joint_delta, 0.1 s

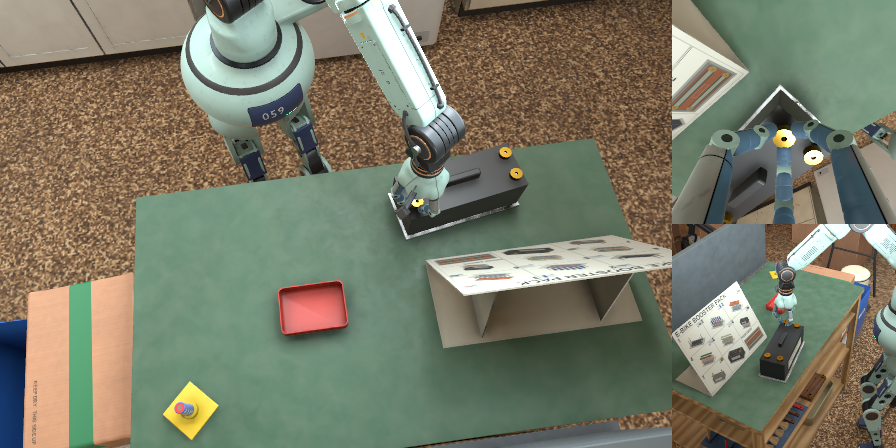R joints -12 36 95 -1 45 -167, 522 115 126, 0 0 -100, -100 1 0, 20, tips 0 -17 147, 16 8 147, -16 9 146. Torso joints 321. Base. Camera 850 -241 1097, -35 18 -92, 51 86 -3

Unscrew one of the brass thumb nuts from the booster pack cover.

R500499500500500504486t500508497i491494496m509495496 B500500500
